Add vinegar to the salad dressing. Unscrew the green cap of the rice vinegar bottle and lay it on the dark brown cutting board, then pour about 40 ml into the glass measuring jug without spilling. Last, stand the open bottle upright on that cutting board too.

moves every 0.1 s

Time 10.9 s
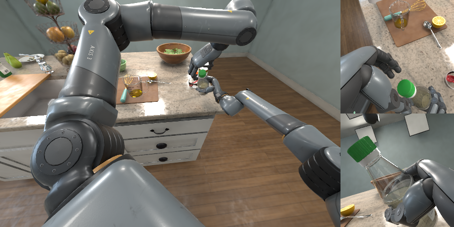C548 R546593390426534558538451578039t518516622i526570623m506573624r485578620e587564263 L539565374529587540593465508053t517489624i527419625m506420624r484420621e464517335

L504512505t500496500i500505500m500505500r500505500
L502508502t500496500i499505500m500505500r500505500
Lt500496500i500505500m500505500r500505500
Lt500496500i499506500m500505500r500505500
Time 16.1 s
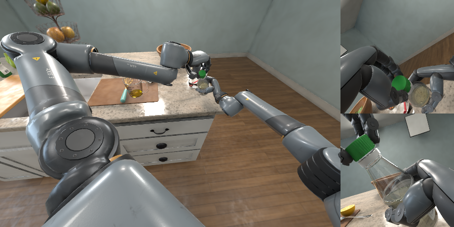C548 R546593390426533558538450578038t517516622i526570623m506573624r485578620e587564263 L540568376530587539427547451025t517476623i525433625m506437624r486441621e421530323

L501500497486456480500e524501519
L500499497485454479500
L500499496484453480500
L500498496484453480500e546498523
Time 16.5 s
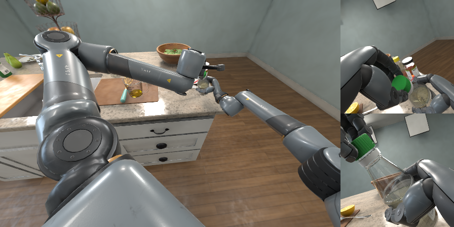C548 R546593390426533558538450578038t518516622i526570623m506573623r485578620e587564263 L540568376531586540489545411025t518476623i525433625m506437624r486441621e433531332

L500498496486457481500e544497518
L500497496489465485500e535498512
L499497496491473490500
L499498497493480492500t504465487i498525490m500510495
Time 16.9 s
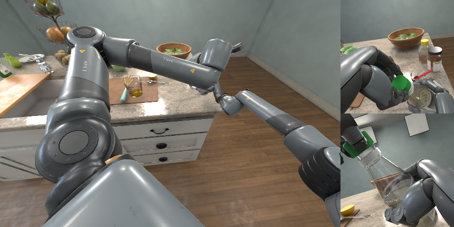C548 R546593390426533558538450578038t518517622i526570623m506573623r485578620e587564263 L539567376531586540550521416025t518476623i525433625m506437624r486441621e447530337

L500499498495486494500
L500499498498492497500t504467488i498525491
Lt504474492i498520493m500508497
Lt504476493i498519494m500507497
